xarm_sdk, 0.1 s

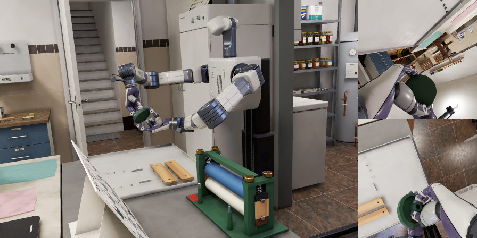R 552 -17 226, -38 66 -64, 31 -56 -77, 14, tips 14 33 124, 22 63 126, 4 61 126, -13 55 122, -27 57 109. L 542 -3 209, 68 -26 68, -59 35 73, 84, tips 15 3 125, 24 -96 125, 6 -95 125, -9 -40 58, -21 -40 53. Base. Camera 914 1488 501, -34 -92 -20, -93 36 -6
right.set_servo_cartesian([552.4, -16.7, 225.8, -130.0, 0.5, 29.7])
right.set_gripper_position(126)
right.move_thumb(14.3, 32.5, 123.9)
right.move_index(21.6, 62.8, 125.7)
right.move_middle(3.8, 60.7, 125.8)
right.move_ring(-12.5, 55.4, 121.8)
right.move_little(-27.4, 57.2, 109.2)
left.set_servo_cartesian([542.3, -3.4, 208.8, 46.9, 4.8, 64.3])
left.set_gripper_position(740)
left.move_thumb(14.7, 3.2, 124.5)
left.move_index(24.4, -95.6, 125.5)
left.move_middle(6.3, -95.3, 125.0)
left.move_ring(-9.5, -40.4, 57.9)
left.move_little(-21.1, -39.9, 52.8)
base.move(0.0, 0.0, 0.0)

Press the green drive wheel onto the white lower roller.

right.set_servo_cartesian([551.8, -15.9, 226.8, -129.9, 0.4, 29.7])
right.set_gripper_position(0)
right.move_thumb(15.8, 44.0, 119.9)
right.move_index(20.6, 51.8, 121.7)
right.move_middle(4.3, 56.7, 123.8)
right.move_ring(-12.6, 55.2, 121.8)
left.set_servo_cartesian([542.0, -3.4, 208.7, 46.9, 4.8, 64.4])
left.set_gripper_position(610)
left.move_thumb(17.5, -45.3, 119.5)
left.move_index(22.7, -72.3, 126.4)
left.move_middle(6.2, -71.3, 122.1)
left.move_ring(-9.6, -41.0, 56.8)
left.move_little(-20.7, -40.1, 52.3)
